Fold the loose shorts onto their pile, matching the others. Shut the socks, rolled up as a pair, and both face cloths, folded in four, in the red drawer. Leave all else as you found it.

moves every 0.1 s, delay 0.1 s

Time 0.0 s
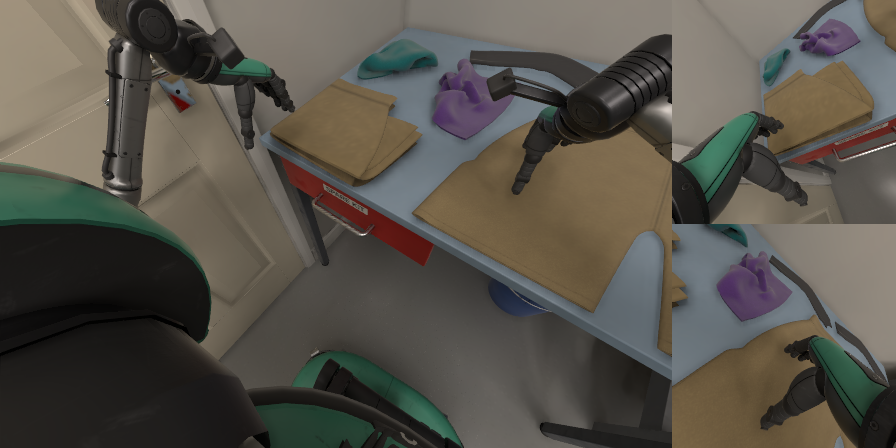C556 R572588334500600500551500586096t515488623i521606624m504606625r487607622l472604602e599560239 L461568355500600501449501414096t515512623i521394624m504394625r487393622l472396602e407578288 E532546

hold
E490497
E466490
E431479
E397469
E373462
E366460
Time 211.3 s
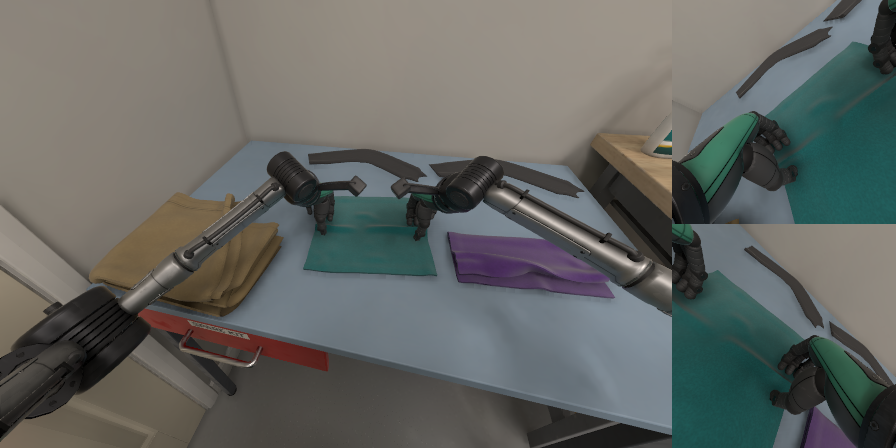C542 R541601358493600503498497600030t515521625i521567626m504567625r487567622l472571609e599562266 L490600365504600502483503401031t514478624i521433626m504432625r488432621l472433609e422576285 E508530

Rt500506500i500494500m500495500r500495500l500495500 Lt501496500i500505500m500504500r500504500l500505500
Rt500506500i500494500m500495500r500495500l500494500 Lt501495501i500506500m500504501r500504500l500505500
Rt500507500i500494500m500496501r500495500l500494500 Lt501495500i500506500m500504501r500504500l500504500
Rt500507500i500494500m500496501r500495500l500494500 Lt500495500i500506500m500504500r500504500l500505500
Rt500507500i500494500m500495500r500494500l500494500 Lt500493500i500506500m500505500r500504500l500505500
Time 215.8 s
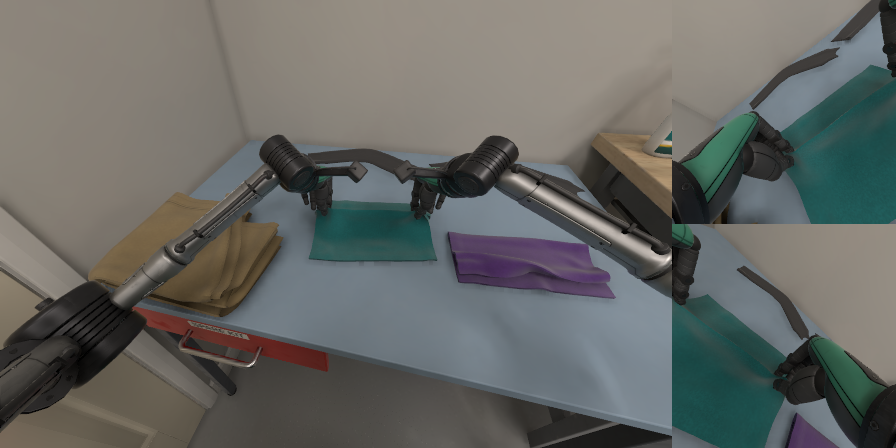C542 R541587360495599513498486599000t516537624i522552626m501551624r487547622l473549610e601559266 L490588366505599513484513402000t515463624i521448626m502451624r488453622l472451609e421573286 E508530

R501481510506500500500 L502481509506500499500
R501481510506500499500i496472486 L501481510506500500500
R501482510506500499500 L502482510506500499500
R501483510506500499500 L501483511507500499500
R502484511507500499500t505544474 L501485511508500499500
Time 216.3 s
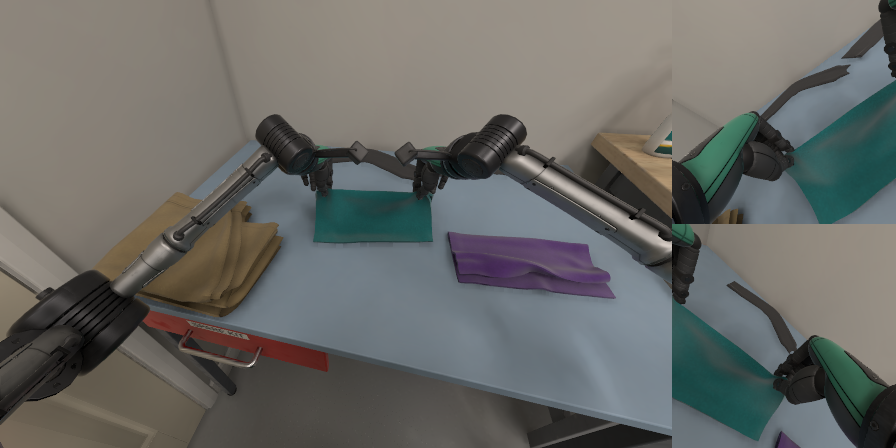C542 R542577366496597524498475597000t516537624i522552626m502550624r487547622l473549610e600557268 L491577372506597524484525404000t515463624i522448626m502451625r488453622l472451609e422571289 E508530

R502485512508500499500e501495502 L501485512508500499500
R502486512509500499500 L502485513508500499500
R502486513509500499500 L502486514509500499500
R502487514508500499500 L502487513509500499500
R501491509505500499500 L501492509
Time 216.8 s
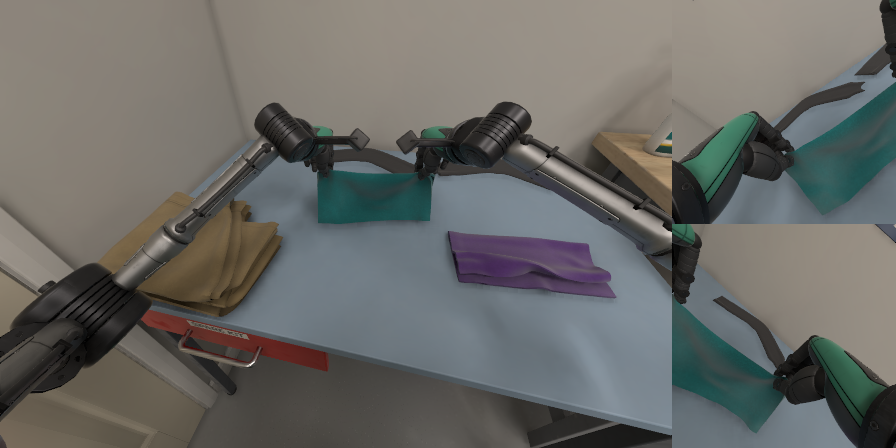C542 R542570372497593537497463593000t516537624i522552626m502550625r487547622l473549610e599555269 L492570379507593536484537408000t515463624i522448626m502451625r488453622l472451609e423570290 E508530

hold
R500500500501500500500
hold
R500500500
hold
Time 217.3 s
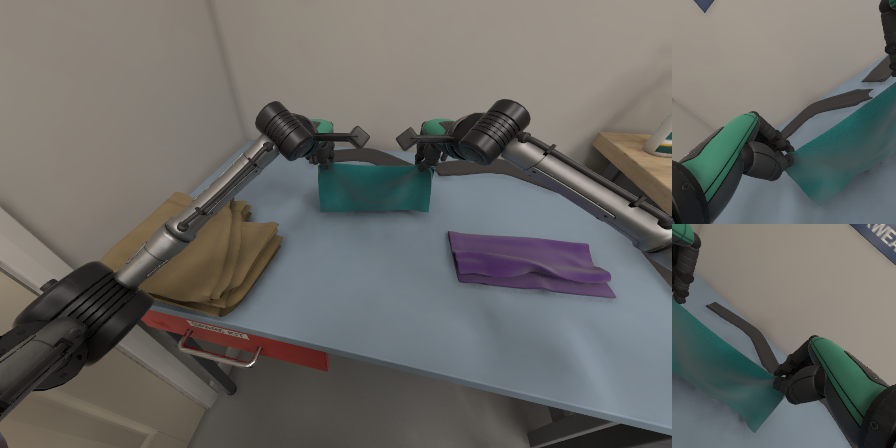C542 R543569374498592540497460592000t516537624i522552626m502550625r487547622l473549610e599555269 L492569380508592539484540410000t515463624i522448626m502451625r488453622l472451609e423569290 E508530

hold
hold
hold
R499506495502499500500 L500505494503500499500
R499511490504499500500 L499510489505501499500e488508490
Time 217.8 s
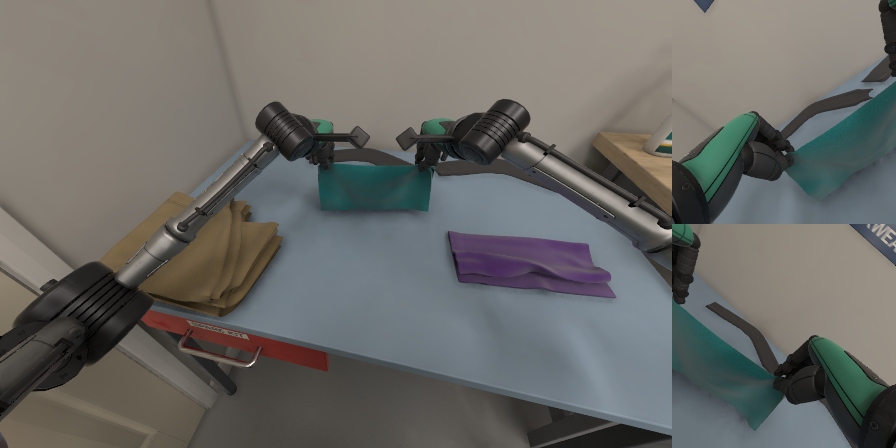C542 R543569374498592540497460592000t516537624i522552626m502550625r487547622l473549610e600556268 L492569380508592539485540410000t515463624i522448626m502451625r488453622l472451609e423570289 E508530

R498514485504500500500 L498514485505501499500e485510488
R498511484504500500500 L498511485504500499500
R497510483503500500500 L498511483503500499500
R499509483503500499500 L498508483503500500500
R498509483503500499500 L497508483503500500500
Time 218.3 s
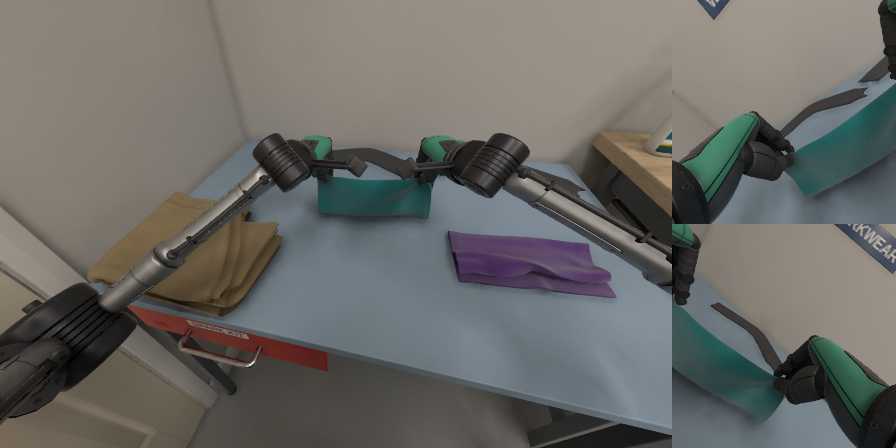C542 R542575367498589546497454589000t516537624i522552626m502550625r487547622l473549610e604560262 L491575373510588546485547413000t515462624i522448626m502451625r488453622l472451609e416575283 E508530

R498509483504500499500 L498508482503500500500
R497509483504499500500 L497509482504500499500
R497509482504500500500 L497510483504500499500
R497509483504500500500 L498510483504500499500
R498510483504500499500e507504487 L498510484504500500500
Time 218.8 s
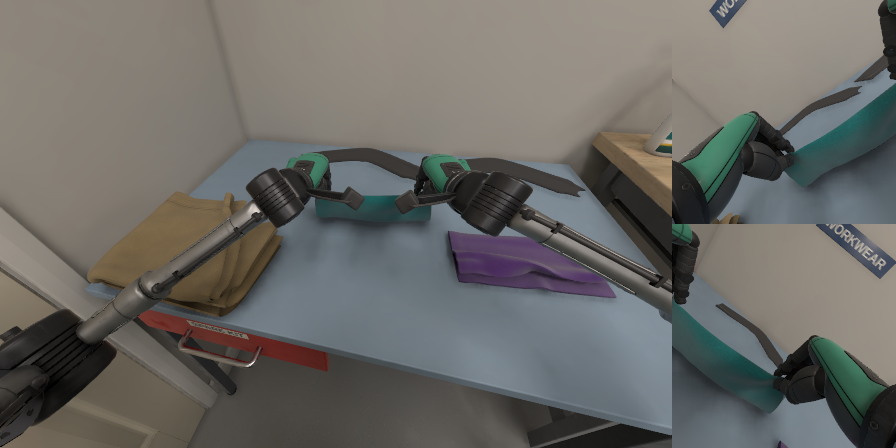C542 R541579358498585552496448585000t516538624i522552626m502550625r487547622l473549610e607565255 L490579365510585552485553416000t515462624i522448626m502451625r488453622l472451609e411579276 E508530

R498510483504500499500 L498510483505500500500
R498510483505500499500 L497510484505500500500
R497511483505500499500 L498510483504500499500
R498511484504500499500 L498510483504500499500t506457475
R498510484504500500500 L498510483505500499500e490504486
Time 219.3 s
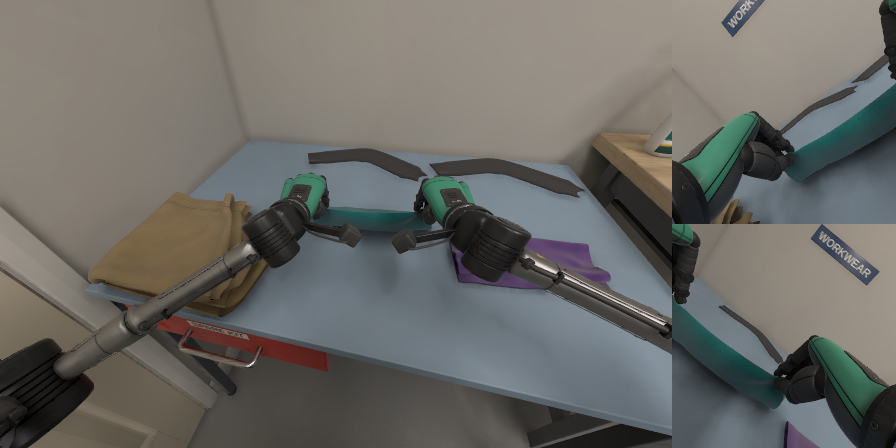C542 R540584350499581559495441581000t516538624i522553626m501550625r487547622l473549610e610568249 L489584357511581558486559421000t515462624i522448626m502451625r488453622l472451609e407583268 E508530

R498510483505500500500 L498510484505500500500
R497511483505500499500 L498510484505500500500
R498510483505500499500 L498511484504500499500
R498510484504500499500 L498511483504500499500
R498511484504500499500 L497510483505500499500
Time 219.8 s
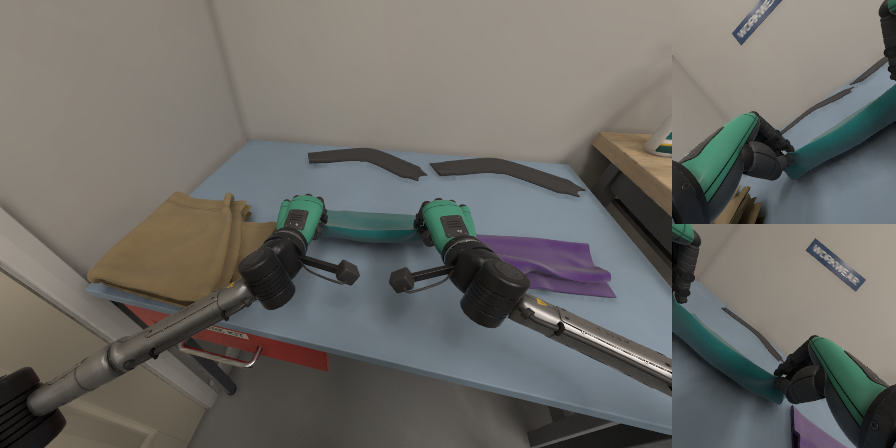C542 R539589342500576565495435576000t516538624i522553626m501551625r487547622l473549610e611571242 L488589349512576564486565426000t515462624i522447626m502451625r488453622l472451609e403585261 E508530

R497511484504500499500e503503489 L498510483504500500500
R497510483504500500500 L498510484503500500500
R498509483503500500500 L498510484503500500500
R498510484502500500500 L497509485503500500500
R499506490 L498506490
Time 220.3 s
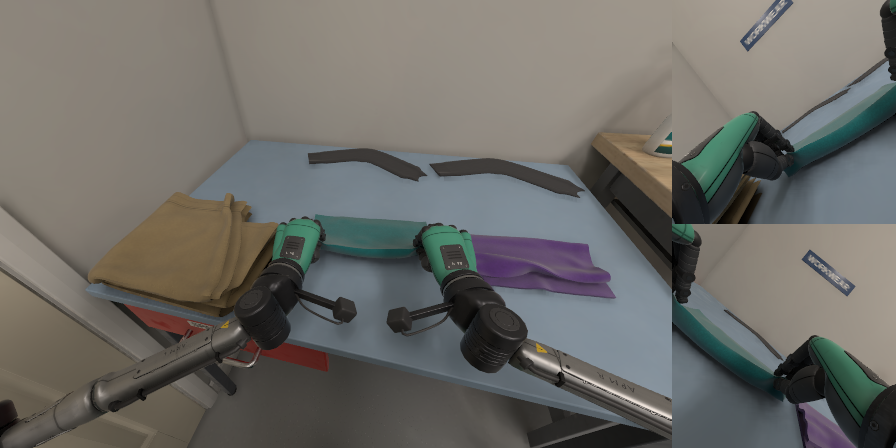C542 R538594334501572570495431572000t516538624i522553626m501551625r487547622l473549610e612573237 L487595341513571569486570430000t515462624i522447626m502451625r488453622l472451609e400586253 E508530

hold
R500500500
hold
hold
R500499500t505542475i496472486 L500499500t506459476i496528486r500499500
R500498500t503530485i497482492m503496497r500505500l499505500 L500498500500499500500t504471486i497517492m503504497r499494501l499495501
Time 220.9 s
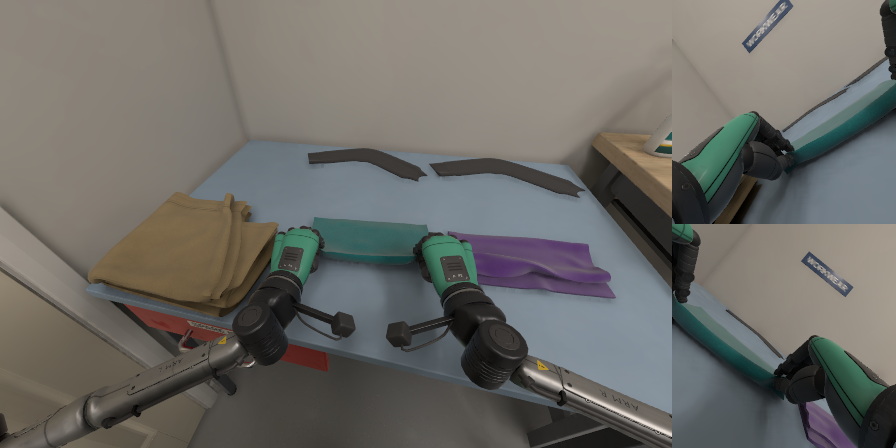C542 R538595333501572570495430571000t516538624i522553626m501551625r487547622l473549610e612574236 L487596339512571570486571431000t515462624i522447626m502451625r488453622l472451609e399587253 E508530

R500498500t500506497i499501498m502507499r500510500l498514501 L500498500t501495497i499498499m502492500r500489500l499487501
R500498500500500499500t498490500i499511499m501513500r499521502l499515500 L500497499t500510500i499492498m501486500r499478502l500484501
R500498500t497487500i497516499m501515500r500516500l500516500 Lt499513501i498486499m501485500r500484500l501484500
R499497500t498485501i497514499m501513501r501509499l501508499 L500497500t499515501i497486498m501487500r500491499l501491499
Rt499493501i499507500m501505501r501502498l501505499 Lt500507501i499491500m500494500r501498499
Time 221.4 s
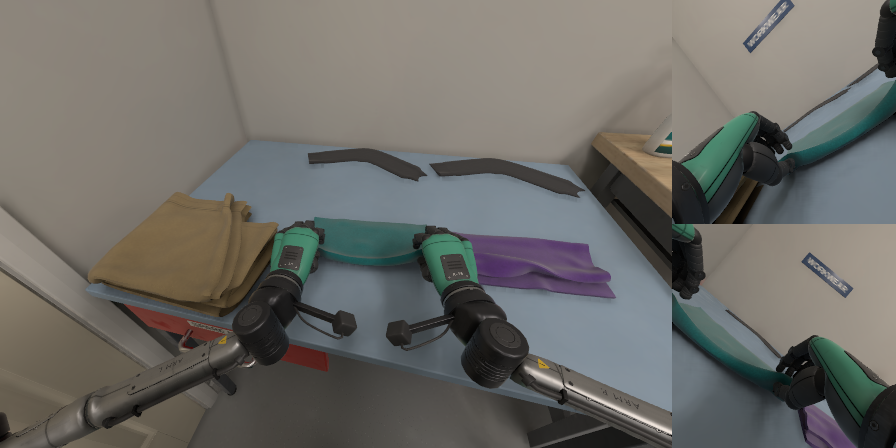C542 R538595333501572570494430571025t515528624i521567625m504567625r487567622l472568610e612573236 L487595339512571570487571430024t515472624i522435625m504434625r487433622l472432610e400587253 E508530

R500498500t500499500i499500500 L500497500t500501500i499498500m500499500
Rm500498500r500501500 Ll500499500
Ri500498500 Li500502501
hold
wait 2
R498499490496499500500 L499499491495500500500e496496502
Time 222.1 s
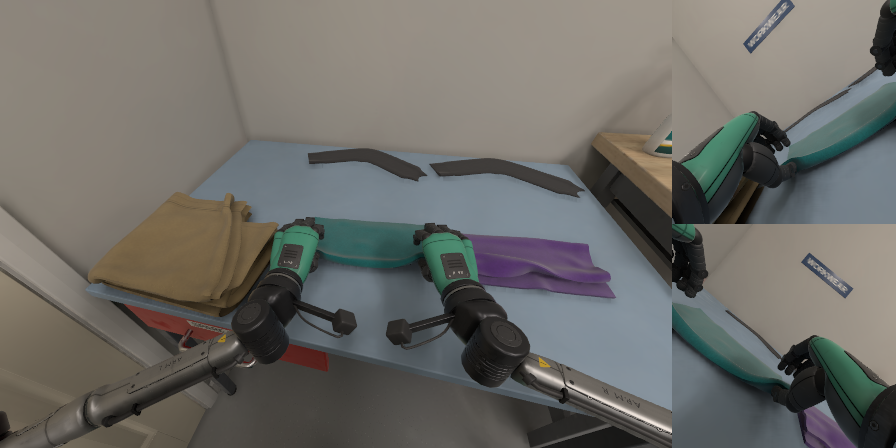C542 R538594333501572570494430571026t515526624i521567625m504567625r488567621l472569609e612573236 L487594339512571570487571430026t515474624i521433626m504433625r488433622l472431609e400587253 E508530

R497498482492499501500 L498499482491500501500e494494501
R497497478489500502500 L498498478489500501500e494494501
R498497481489501502500 L498498481488500501500
R499498487488500501500 L498498487488500502500
R500497493488500501500 L499498493488500502500
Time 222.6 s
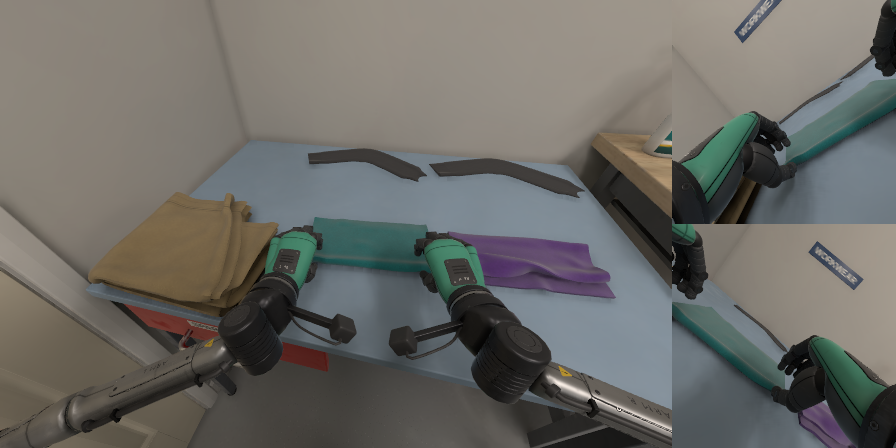C542 R536594324499581559495441581026t515527624i521567625m504567625r488567621l472569609e615570236 L486594331511581558486559420026t515473624i521433626m504433625r488433622l472431609e398584254 E508530

R501495498489500501500 L499496498489500502500
R502493500489500502500 L499493500488500501500
R502489501489500502500 L499489502488500501500
R502487501488500501500 L499487502488501501500
R502486502488500501500 L498486502489501502500
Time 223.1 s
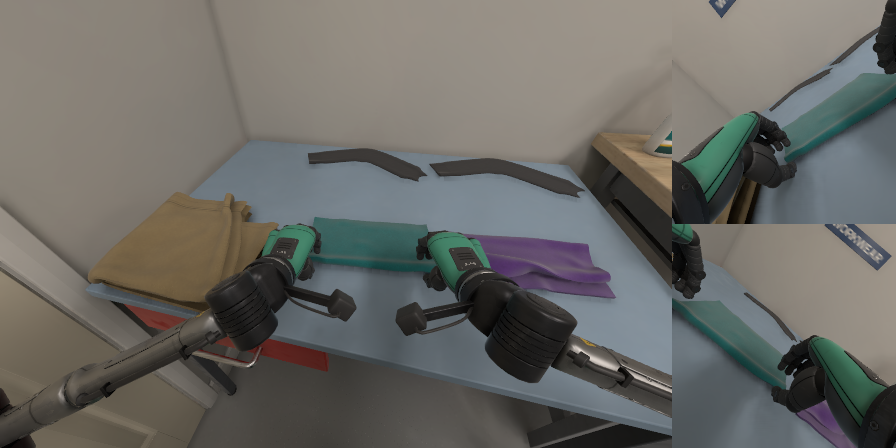C542 R537591323497591542496458591026t515527624i521567625m504567625r488567621l472569609e615567240 L485591329509591540485541410026t515473624i521433626m504433625r488433622l472431609e401583260 E508530

R502486502489500501500e500489514 L497486502489500502500
R503486503491500501500 L497486504491500501500
R504487504493500501500 L497487505493500501500
R505487507494500501500 L497487508494500501500
R506487510494500501500 L497487512495500501500
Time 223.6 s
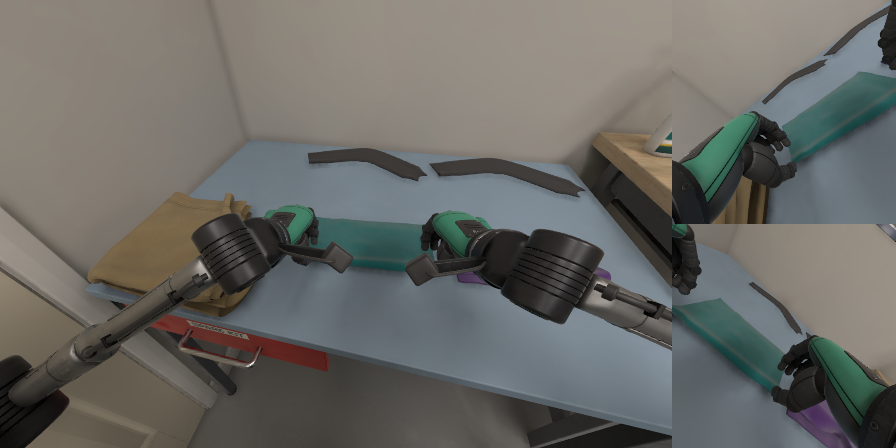C542 R538584324496596527497473596026t515527624i521567625m504567625r488567621l472569609e615562245 L484585331507596525484526405026t515473624i521433626m504433625r488433622l472431609e404581268 E508530

R507486514495500501500 L497487516495500501500
R509486518495500501500 L496487519495500501500e506490516
R510486521495500501500 L496486522495500500500
R511486523495500501500 L495486525495500500500
R511487524495500500500 L495487527495500501500
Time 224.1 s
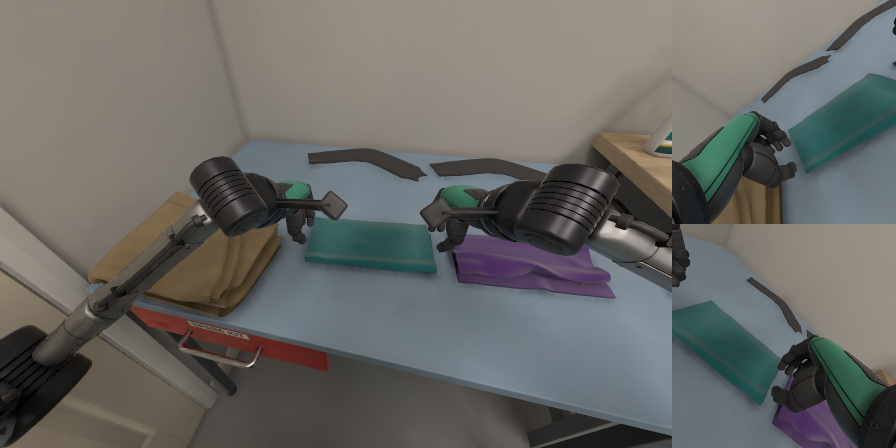C542 R542578332494598517497483598026t515527624i521567625m504567625r488567621l472569609e613559251 L482578339506598516484517403026t515473624i521433626m504433625r488433622l472431609e409577276 E508530

R511487524496500500500 L495487527495500501500
R507490517 L497491518
R503495507499501500500
hold
R500500499500500500500
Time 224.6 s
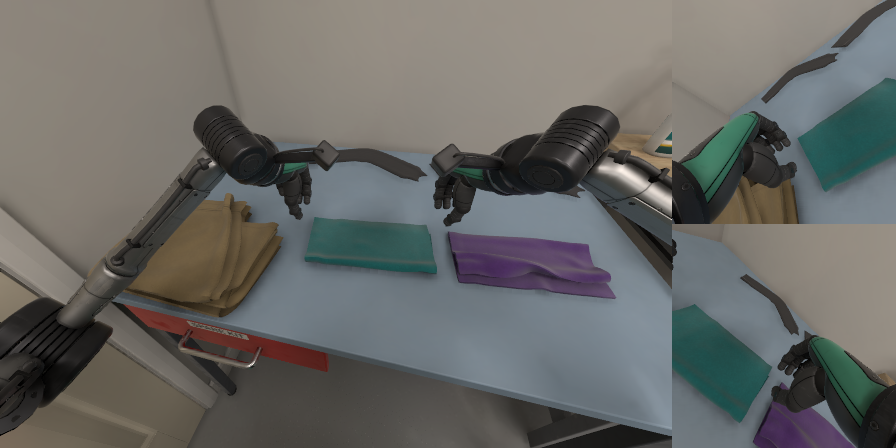C542 R546574340494599512497488599026t515527624i521567625m504567625r488567621l472569609e610558256 L480574348505599511484511402026t515473624i521433626m504433625r488433622l472431609e412575281 E508530

hold
hold
B499499503
R500499499 B497497510
B493494522
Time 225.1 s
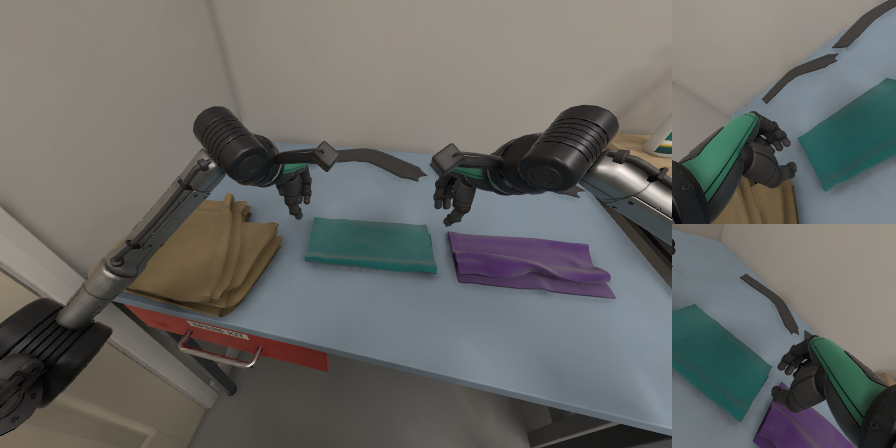C542 R546574340494599512497488599026t515527624i521567625m504567625r488567621l472569609e611558256 L480574348505599511484512402026t515473624i521433626m504433625r488433622l472431609e412575280 E508530

B490491535
B486487547
B483484557
B481481566
B479479574
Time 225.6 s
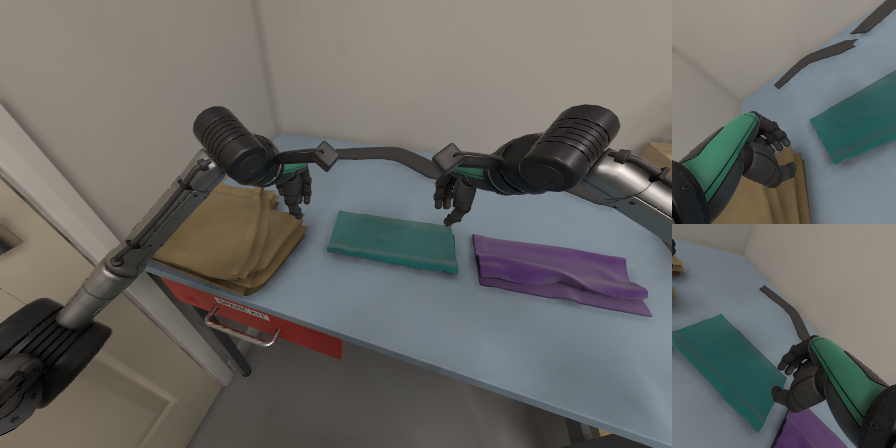C542 R546574339494599512497488599026t515527624i521567625m504567625r488567621l472569609e610558257 L480574348505599511484512402026t515473624i521433626m504433625r488433622l472431609e411575277 E508530

B478477580
B476476584
B476476585
B476476585
B477476583
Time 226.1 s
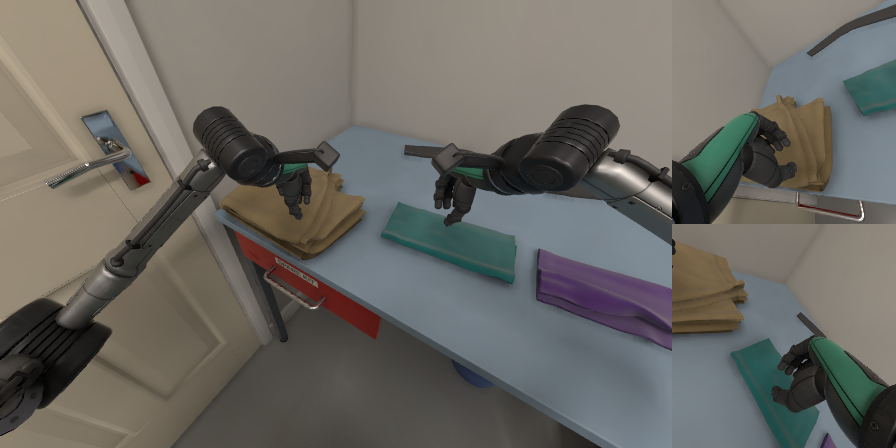C542 R546574340494599512497488599026t515527624i521567625m504567625r488567621l472569609e610558258 L480574348505599511484512402026t515473624i521433626m504433625r488433622l472431609e411575277 E508530

B478477579
B479480572
B481482564
B484485555
B487488545
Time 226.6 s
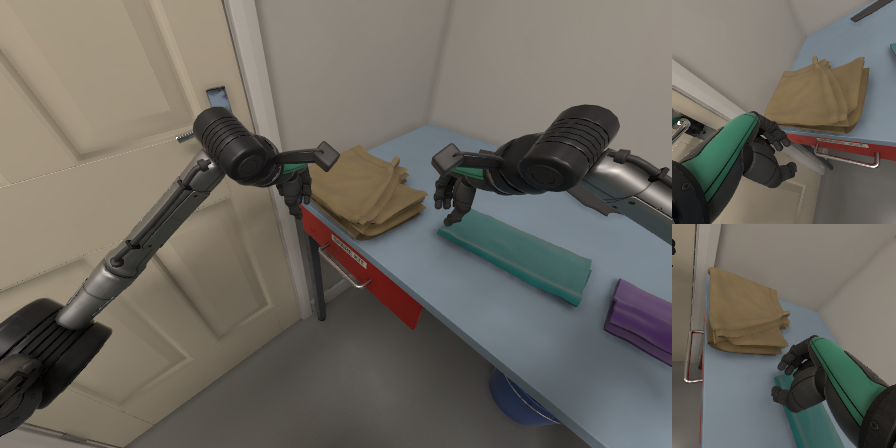C542 R546574340494599512497488599026t515527624i521567625m504567625r488567621l472569609e610558257 L480574348505599511484512402026t515473624i521433626m504433625r488433622l472431609e411575278 E508530

B490491533
B494494520
hold
hold
hold
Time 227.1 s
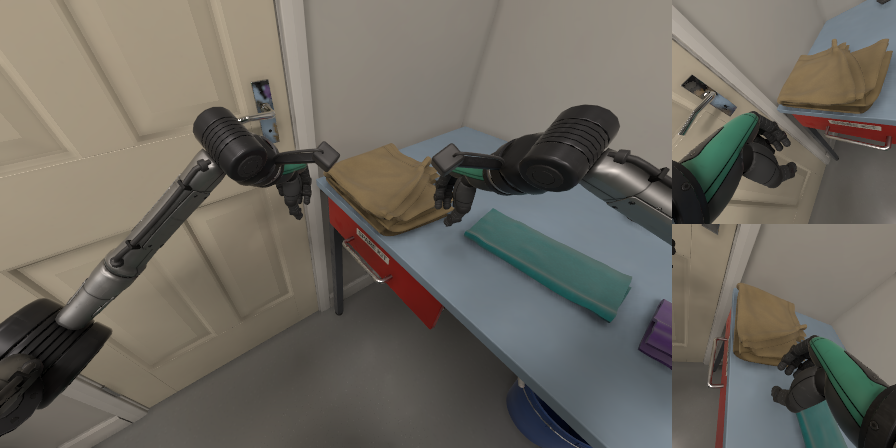C542 R546574340494599512497488599026t515527624i521567625m504567625r488567621l472569609e610558256 L480574348505599511484512402026t515473624i521433626m504433625r488433622l472431609e412575281 E508530

hold
hold
E499504
E492520
E483540
